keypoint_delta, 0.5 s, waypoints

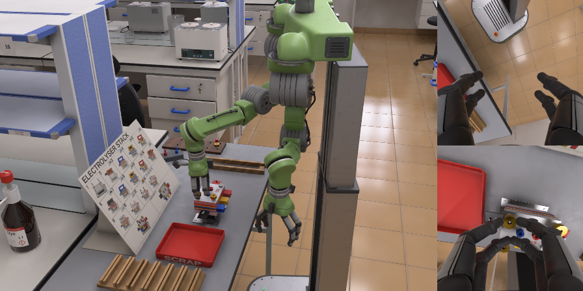R -94 954 1411, 7 100 0, 6 0 100, 19, tips 19 -18 147, 18 17 146, -18 7 143, -18 -5 143. L 153 946 1160, 0 100 0, 79 0 -62, 93, tips 18 54 147, 18 -54 147, -18 -55 146, -18 55 147. Base. Camera 1076, -2 48 88, 100 4 0

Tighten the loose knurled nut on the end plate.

R497501502507499498493499507t500499500i500501500m500502500r500499500 L501500501503499496496499502t500500500i500499500m500499500r500501500 B500500500
